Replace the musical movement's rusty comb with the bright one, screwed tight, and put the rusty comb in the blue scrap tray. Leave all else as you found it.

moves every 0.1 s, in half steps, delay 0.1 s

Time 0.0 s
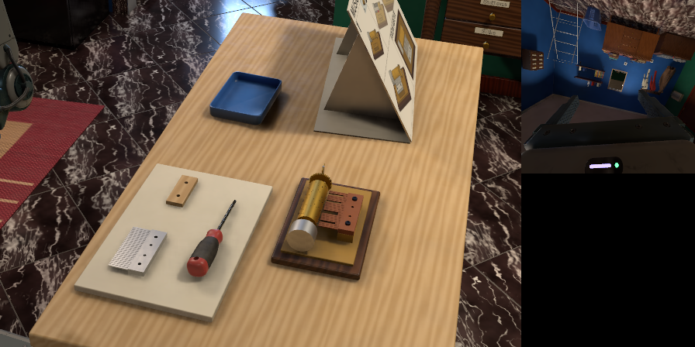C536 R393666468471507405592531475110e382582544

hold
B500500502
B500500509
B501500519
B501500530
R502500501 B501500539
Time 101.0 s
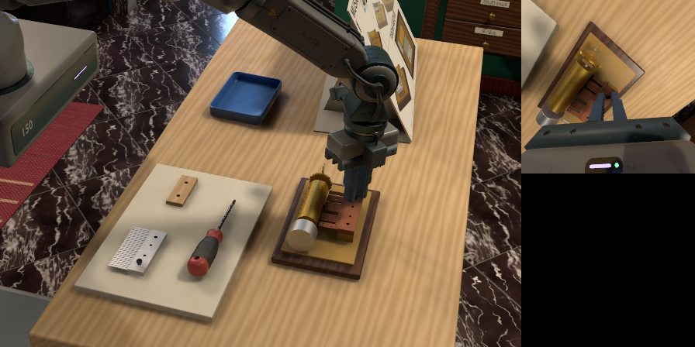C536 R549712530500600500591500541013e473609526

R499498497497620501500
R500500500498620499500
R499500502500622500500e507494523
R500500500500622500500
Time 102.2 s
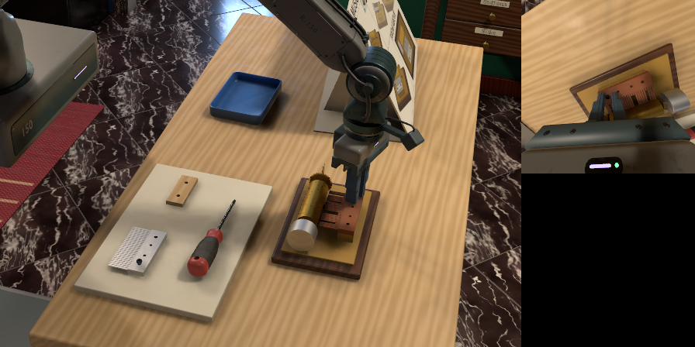C536 R549712530500600500436500423013e478605546

R500500500500620500500
R500500500500620500500
R500500500498620499500
R500500500498620499500
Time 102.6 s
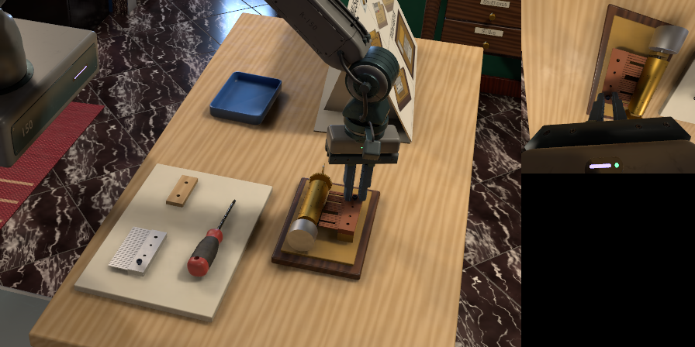C536 R549712530500600500400500502013e479607553

R500500500498620499500
R498500499498620499500
R500500500498620499500
R500500500500620500500
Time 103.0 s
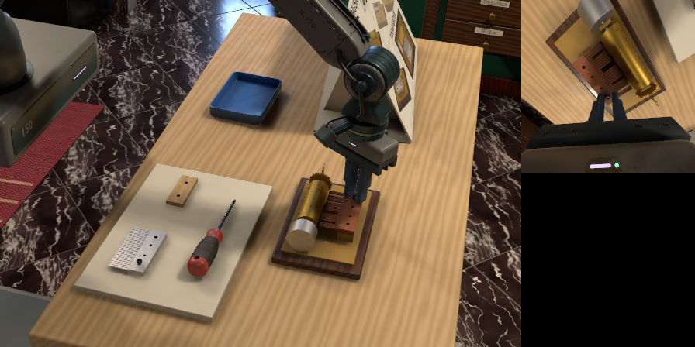C536 R549712530500600500439500579013e480608560

R500500500500620500500
R500500500498612499500
R499500502498570499500
R500500500500526500500
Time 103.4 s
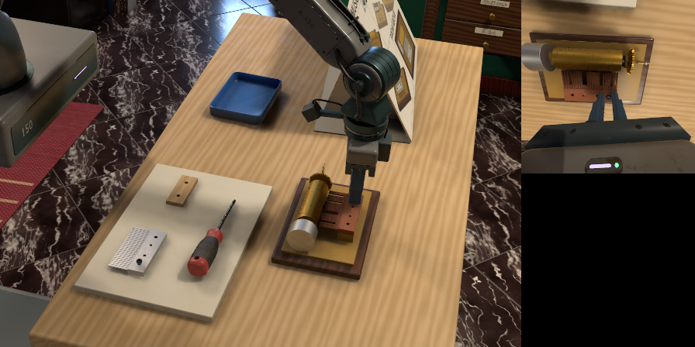C536 R549712530500600500521500598013e481611566

hold
hold
R500498500500498500494
hold
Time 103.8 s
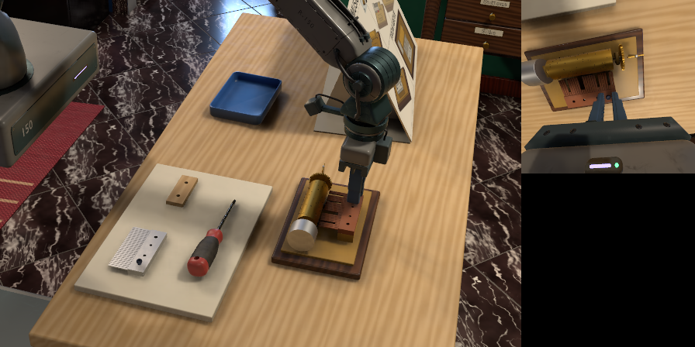C536 R549713530500600500532500595013e481612566

R498498499500500500497
hold
R500498500500492500500
R498498499500452500500
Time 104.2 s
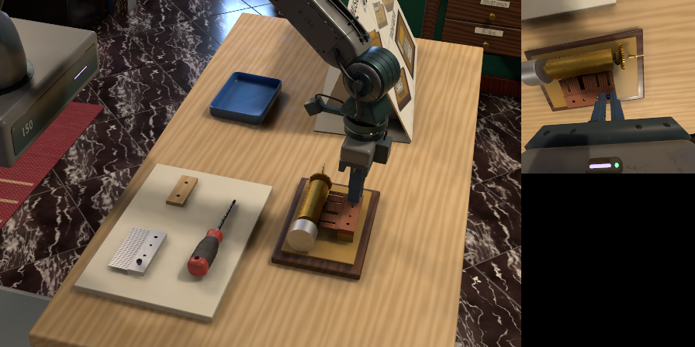C536 R549712530500600500532500595008e481612566

R498500499500408500500
R498500499500386500500
R500500500502382501500
R500500500502382501500
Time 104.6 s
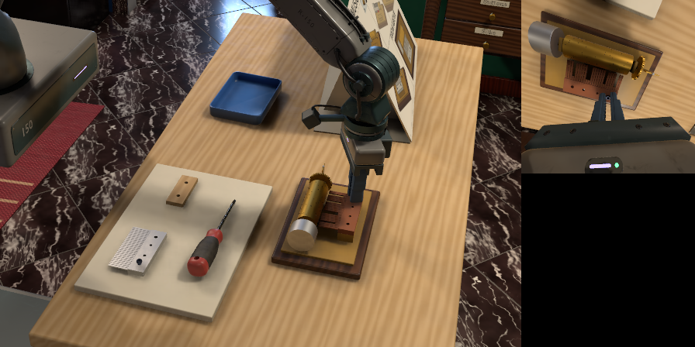C536 R549712530500600500476500597008e481610563

R500500500502382501500
R498500499500382500500
R498500499502382501500
R498500499502382501500
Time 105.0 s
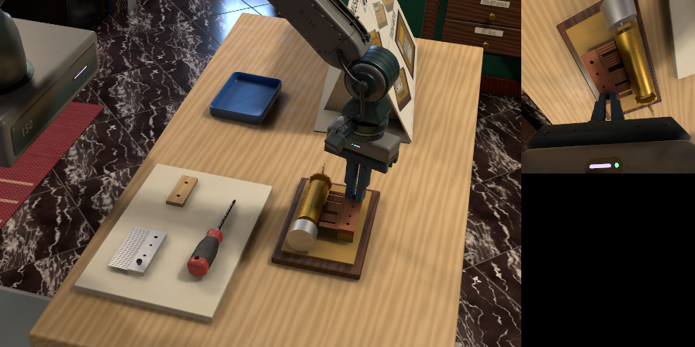C536 R549712530500600500410500544008e480607557

R498500499502382501500
R498500499502382501500
R498500499502382501500
R498500499502382501500
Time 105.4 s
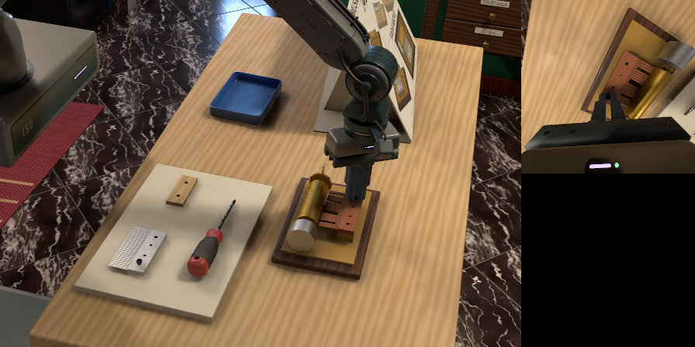C536 R549712530500600500409500459008e478606550

R498500499502382501500
R498500499502382501500
R498500499502382501500
R498500499500382500500
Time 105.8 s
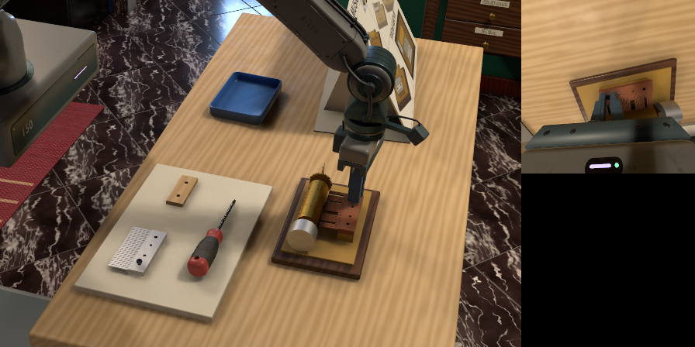C536 R549712530500600500474500404008e477605543

R498500499500382500500
R498500499502382501500
R500500500502382501500
R500500500502382501500
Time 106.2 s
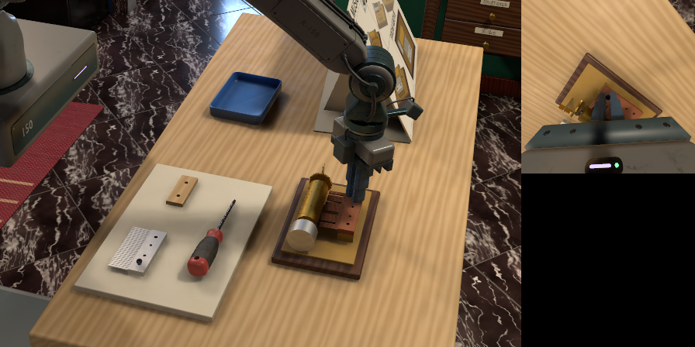C536 R549712530500600500557500418008e475606536

R500500500500382500500
R500500500500382500500
R500500500501390498500
R500500500502432501500
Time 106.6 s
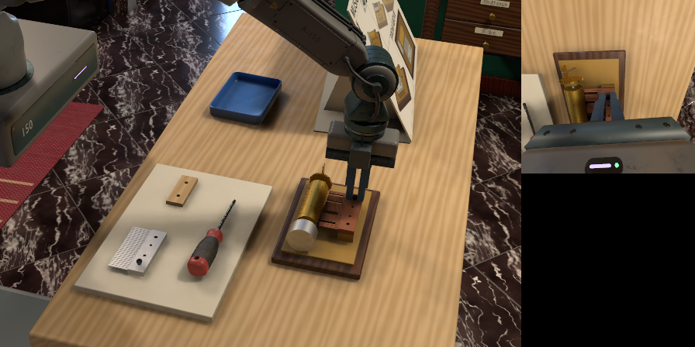C536 R549712530500600500600500492008e474608530

R500498500500476500500
hold
hold
R498492499
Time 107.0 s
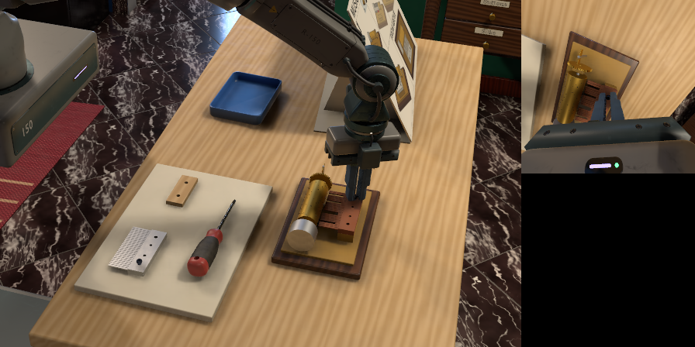C536 R549712530500600500597500523008e473609527

R500480500
R498458499
R491446499
R460450489
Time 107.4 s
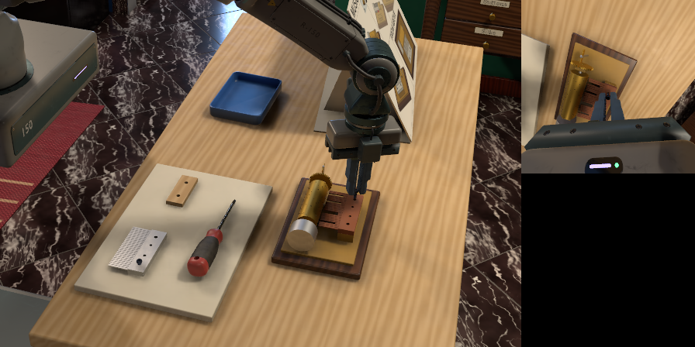C536 R549707530500600500598500522008e472606527

R424466479
R402482472
R395494473
R394500474
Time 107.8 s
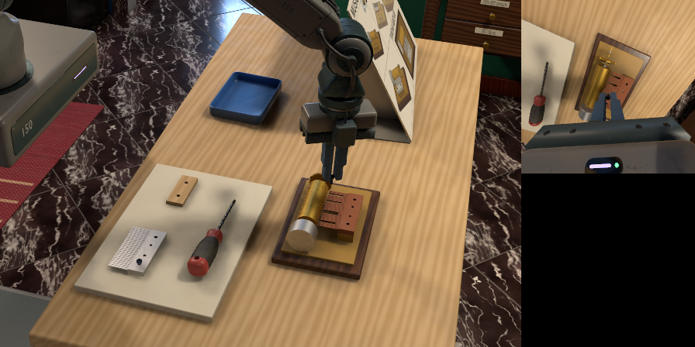C536 R535700526501600499598499522008e463591523

R395500473502500501500
R393500472
R393500472
R395500473
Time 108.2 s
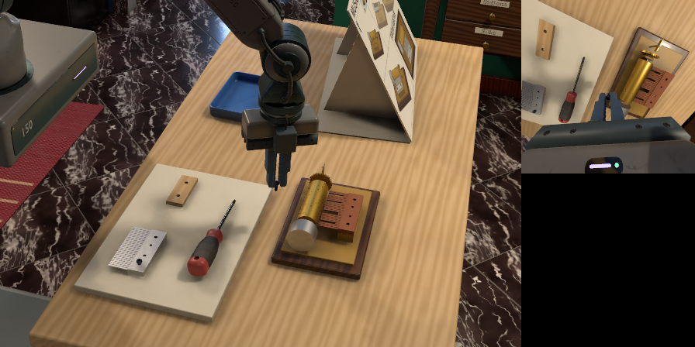C536 R512700520501600500598499522008e450579519

R395500473
R396502471
R395502473
R398506475
